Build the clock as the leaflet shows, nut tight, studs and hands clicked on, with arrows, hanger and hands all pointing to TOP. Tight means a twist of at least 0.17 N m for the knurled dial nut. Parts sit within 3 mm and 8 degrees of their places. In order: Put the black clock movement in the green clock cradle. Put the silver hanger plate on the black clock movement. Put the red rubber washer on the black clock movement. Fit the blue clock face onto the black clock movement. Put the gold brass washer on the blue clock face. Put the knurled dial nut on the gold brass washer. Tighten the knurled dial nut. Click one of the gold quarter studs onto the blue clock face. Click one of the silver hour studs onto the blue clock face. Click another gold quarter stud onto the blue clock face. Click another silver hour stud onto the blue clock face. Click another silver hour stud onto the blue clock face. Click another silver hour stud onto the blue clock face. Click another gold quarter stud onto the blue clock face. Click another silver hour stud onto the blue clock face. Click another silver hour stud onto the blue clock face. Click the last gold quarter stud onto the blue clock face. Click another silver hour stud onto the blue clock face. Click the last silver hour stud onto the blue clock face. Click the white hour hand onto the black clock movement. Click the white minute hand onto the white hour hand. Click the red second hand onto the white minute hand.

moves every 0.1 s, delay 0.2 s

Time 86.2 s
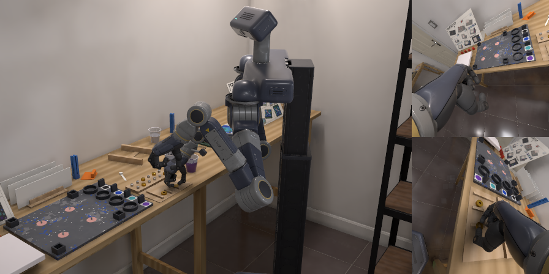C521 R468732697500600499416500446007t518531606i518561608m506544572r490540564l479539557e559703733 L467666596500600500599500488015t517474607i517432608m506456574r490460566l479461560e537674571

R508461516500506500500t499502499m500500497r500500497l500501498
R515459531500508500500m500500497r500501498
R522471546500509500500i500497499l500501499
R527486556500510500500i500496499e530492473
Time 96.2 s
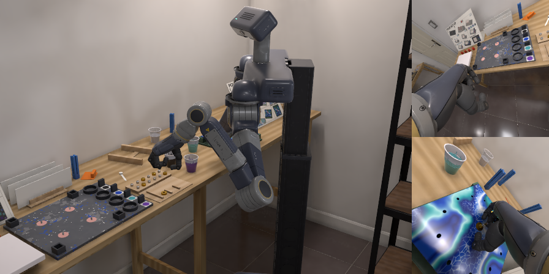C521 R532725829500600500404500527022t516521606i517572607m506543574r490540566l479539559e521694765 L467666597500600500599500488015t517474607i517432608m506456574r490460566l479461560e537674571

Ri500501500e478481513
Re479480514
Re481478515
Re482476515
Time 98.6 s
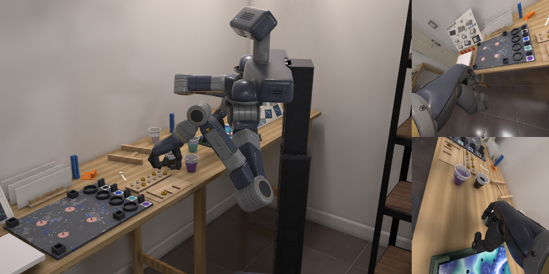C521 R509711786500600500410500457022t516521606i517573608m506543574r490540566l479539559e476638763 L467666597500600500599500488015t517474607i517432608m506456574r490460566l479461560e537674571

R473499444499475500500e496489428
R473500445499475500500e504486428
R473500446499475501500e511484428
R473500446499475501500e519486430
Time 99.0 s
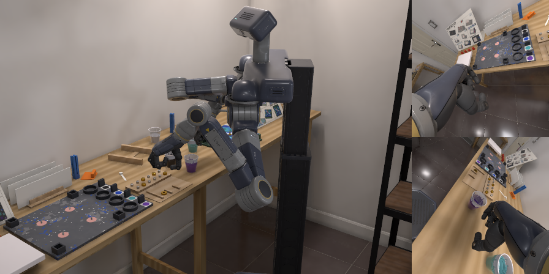C521 R497711761500600500433501426022t516521606i517573608m506543574r490540566l479539559e471635732 L467666596500600500599500488015t517474607i517432608m506456574r490460566l479461560e537674571

R473500446499475500500e527488432
R473499445500475500500e532485442
R473499445500475501500e533484452
R473500446499475501500e531487461
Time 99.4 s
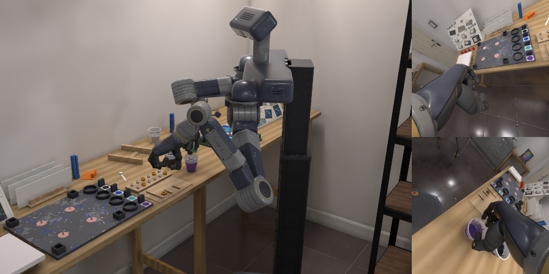C521 R484712736501600500467500406022t516521606i517573608m506543574r490540566l479539559e479628700 L467666596500600500599500488015t517474607i517432608m506456574r490460566l479461560e537674571

R473500446499475500500e528492470
R472499446499476500500e524495477
R472499447499476501500e520499482
R473500447500475501500e513502489
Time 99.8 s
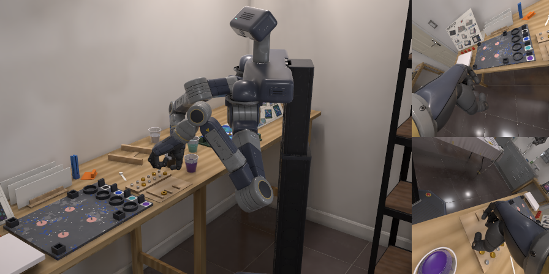C521 R472712711501600500505500400022t516521606i517573608m506543574r490540566l479539559e493623682 L467666596500600500599500488015t517474607i517432608m506456574r490460566l479461560e537673571

R474501447500475500500
R479509457499478500500
R486521470499481501500
R492526484499487501500
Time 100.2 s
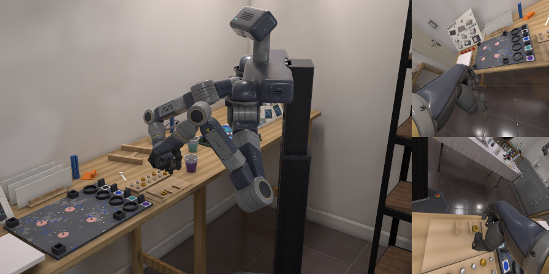C521 R459712687501600500542500409022t516521606i517573608m506543574r490540566l479539559e500624676 L467666596500600500599500488015t517474607i517432608m506456574r490460566l479461560e537674571

R497523495499494501500
R500514500499498501500e494508505
R502505501
hold
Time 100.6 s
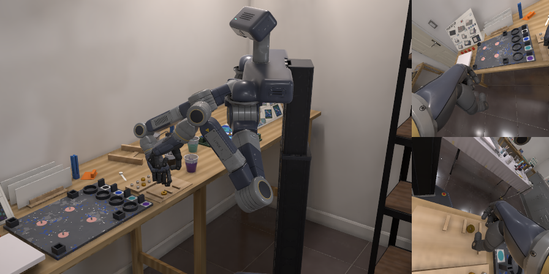C521 R456723681500600500556500417022t516521606i517573608m506543574r490540566l479539559e498633678 L467666596500600500599500488015t517474607i517432608m506456574r490460566l479461560e537674571

hold
hold
hold
hold
R501499502
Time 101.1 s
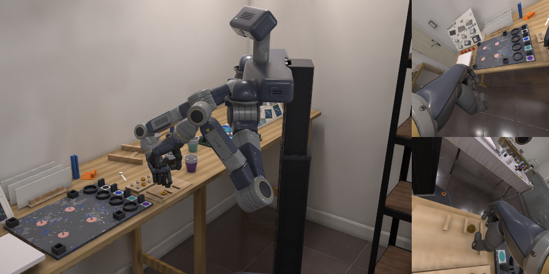C521 R456723681500600500556500417022t516521606i517573608m506543574r490540566l479539559e497633678 L467666596500600500599500488015t517474607i517432608m506456574r490460566l479461560e538674571

hold
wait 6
R501501501
R501507501
R502514501
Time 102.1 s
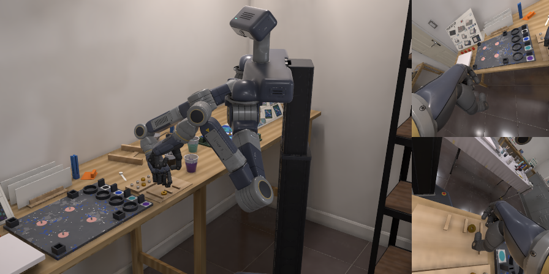C521 R456723681500600500556500417022t516521606i517573608m506543574r490540566l479539559e497633678 L467666596500600500599500488015t517474607i517432608m506456574r490460566l479461560e538673571

R502519502
R502519502
R502515501
R501510501
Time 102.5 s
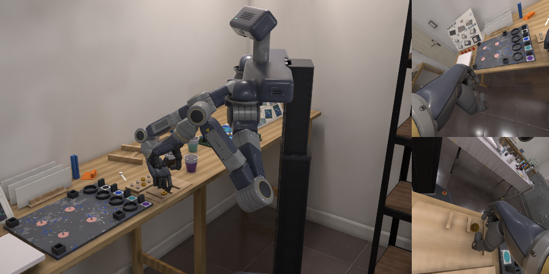C521 R456729682500600500557500417022t516521606i517573608m506543574r490540566l479539559e497637679 L467666596500600500599500488015t517474607i517432608m506456574r490460566l479461560e538673571

R501505501
hold
hold
Rt500504500i500495500
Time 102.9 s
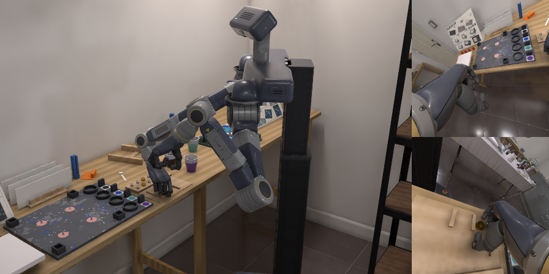C521 R457734682500600500556500417022t516521606i517573608m506543574r490540566l479539559e496641680 L467666596500600500599500488015t517474607i517432608m506456574r490460566l479461560e538673571

Rt501505500
Ri501495500
Ri501495500
Rt500502500i501495500
Rt500502500i500495500
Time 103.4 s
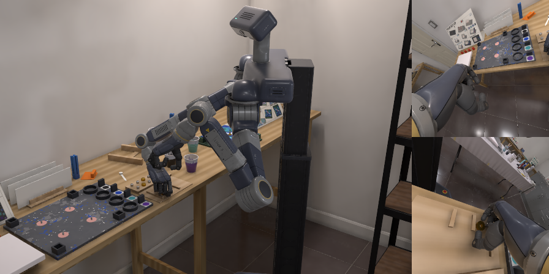C521 R457734682500600500556500417016t517525606i517568608m506543574r490540566l479539559e496641680 L467666596500600500599500488015t517474607i517432608m506456574r490460566l479461560e538674571

Rt500503500i500495500
Rt500500499i500498499
Rt500503498i501496497m500500498r500500499l500500499
Rt500506497i501494496m500500497r500500497l500500497
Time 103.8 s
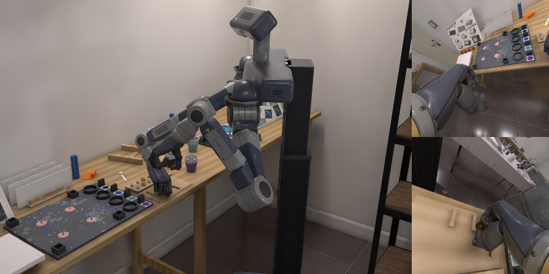C521 R457734682500600500556500417011t517527607i518563608m506543574r490540566l479539559e496641680 L467666596500600500599500488015t517474607i517432608m506456574r490460566l479461560e538673571

Rt500507498i501494497m500500497l501500497
R501496500t501507497i502492497m500500497r500500497
R501492500m500500497r500500497l501501498
R501482501500503500500i501491497m500500497l500500498e500486497
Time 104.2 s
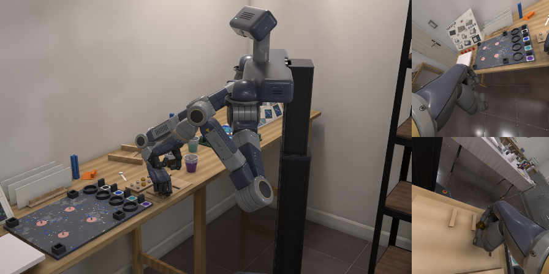C521 R457734682500600500556500417010t517529606i518563607m507543571r490540563l479540557e496641680 L467666596500600500599500488015t517474607i517432608m506456574r490460566l479461560e538673571

R502472503500507500500m500500497r500500497l500500498e503477494
R508462514500513500500m500500497r500500497l500500498e506470492
R514458527500518500500e508466493
R521469540500521500500m500500497r500501498l500501498e502474499
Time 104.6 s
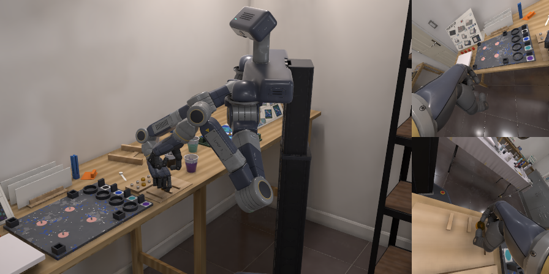C521 R457727682500600500552500415010t517529607i518563608m507543568r490540560l479540554e497635678 L467666596500600500599500488015t517474607i517432608m506456574r490460566l479461560e537674571

R527484550500522499500e497486503
R529493555500522499500e488495511
R528496556500522500500m500501499r499501499l500501499e483499515
R528496556501522500500e478502521
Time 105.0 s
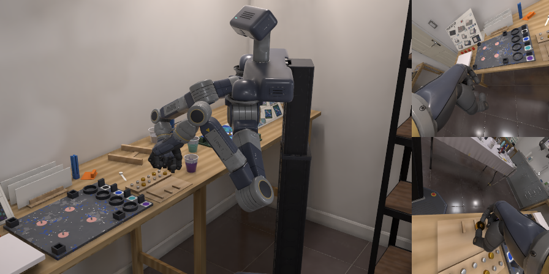C521 R465713698500600500523500403010t517529607i518563608m507544564r490541558l479541552e498623677 L467666596500600500599500488015t517474607i517432608m506456574r490460566l479461560e538673571

R529496556501522499500e473506529
R530496556500522499500m500501499r500502499e470510534
R529496556500522499500e469514542
R529496556500522500500e469515551
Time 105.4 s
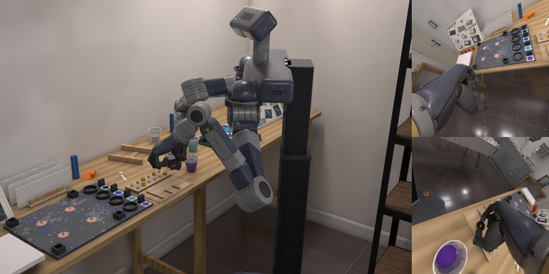C521 R478711723499600500489500401010t517529607i518563608m507544563r490541557l478542551e488624687 L467666596500600500599500488015t517474607i517432608m506456574r490460566l479461560e537674571

R529496555500522500500e472515558
R529496555500522499500e479523562
R529496556500522499500e486529563
R529496556501522500500e494527567
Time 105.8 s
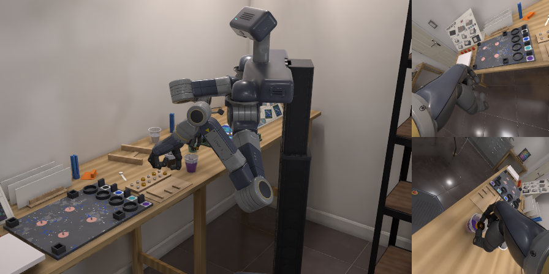C521 R490710748499600500456499410011t517529607i518563608m507545562r490543556l478542551e475630710 L467666596500600500599500488015t517474607i517432608m506456574r490460566l479461560e537674571

R529497555501522500500e500512572
R529497555500522500500e505486579
R528496555500522500500e513467580
R529495555500522500500e523465575
